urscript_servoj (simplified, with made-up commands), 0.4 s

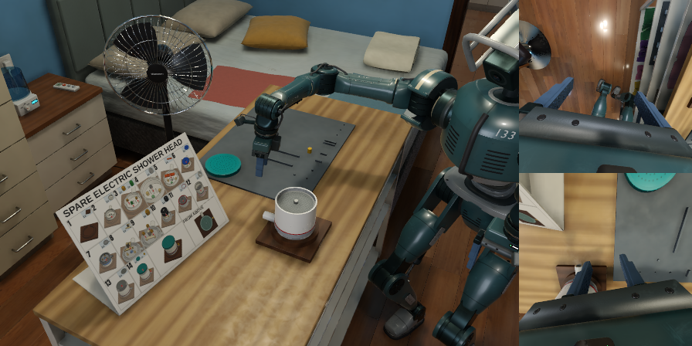R joints 92 60 -84 80 -95 96 71, 521 -418 940, 6 -7 -100, -78 -63 -1, 50. L joints 136 52 -124 102 -63 89 -125, 436 276 1037, 1 0 -100, 22 -98 0, 110. Torso joints 324. Base. Camera 1212 490 1802, -48 -63 -61, -80 60 0
right: servoj([1.6075, 1.0494, -1.4706, 1.4012, -1.6606, 1.6673, 1.2336])
right: rq_move(139)
left: servoj([2.3777, 0.9069, -2.1616, 1.7852, -1.1039, 1.5577, -2.1889])
left: rq_move(0)
set_torso([0.324])
set_base([0.000, 0.000, 0.0000])

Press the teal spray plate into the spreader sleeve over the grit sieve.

right: servoj([1.5331, 1.1516, -1.4762, 1.2629, -1.7239, 1.5365, 0.9862])
